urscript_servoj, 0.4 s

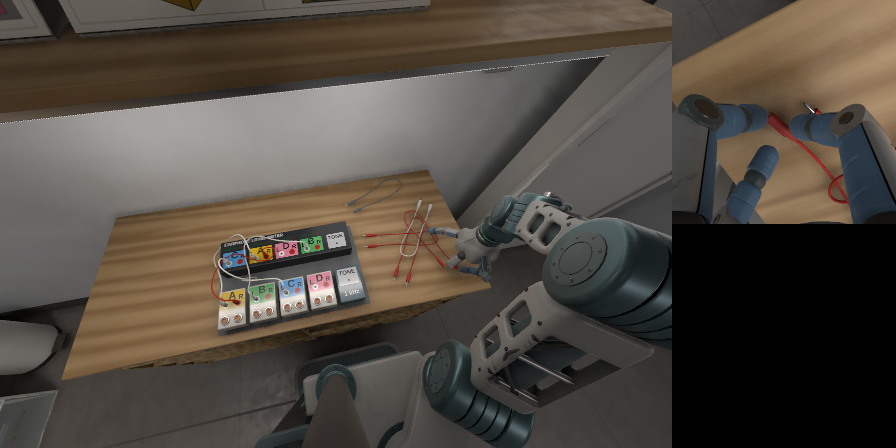R joints -53 3 21 118 0 42 -59, 376 397 33, -1 0 -100, -34 94 0, 129, tips 0 -32 158, 20 0 157, 0 116 144, -20 0 157. Torso joints 521. Base. Head 78 60. Camera -46 229 696, 10 49 -87, 98 -21 0
servoj([-0.9280, 0.0511, 0.3580, 2.0600, -0.0075, 0.7259, -1.0360])
rq_move(49)
set_thumb([0.000, -0.032, 0.158])
set_index([0.020, 0.000, 0.157])
set_middle([0.000, 0.116, 0.144])
set_ring([-0.020, 0.000, 0.157])
set_torso([0.521])
set_base([0.000, 0.000, 0.0000])
set_head([1.3625, 1.0481])

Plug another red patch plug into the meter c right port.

servoj([-0.9237, 0.0492, 0.3871, 2.0759, -0.0064, 0.6812, -1.0396])
set_base([0.000, 0.000, -0.0001])
